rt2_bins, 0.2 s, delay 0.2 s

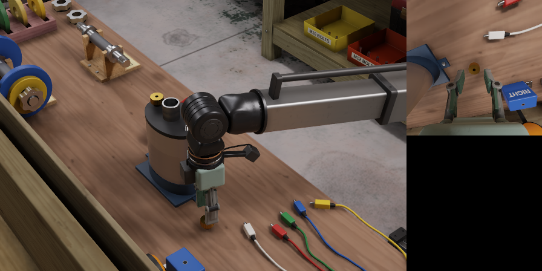R 931 -271 52, 0 0 -100, 29 96 0, 41. Camera 1491 504 1011, -45 -63 -63, -80 60 -2

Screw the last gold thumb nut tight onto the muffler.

0 128 128 122 128 128 128 145
